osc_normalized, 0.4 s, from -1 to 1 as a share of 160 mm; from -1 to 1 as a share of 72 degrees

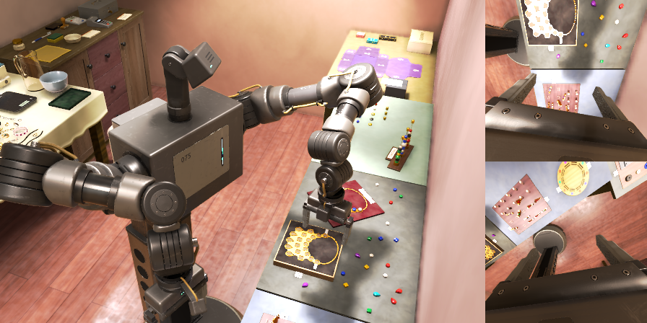R 446 -382 404, 0 0 -100, 0 -100 0, 110. L 472 137 271, 0 0 -100, 99 12 0, 110. Camera 898 -715 1206, -52 61 -60, 75 66 0

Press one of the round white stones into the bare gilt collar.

[-0.001, 0.000, 0.000, 0.000, 0.000, 0.000, -1.00, 0.051, 0.207, -0.202, 0.001, 0.000, 0.008, -0.24]
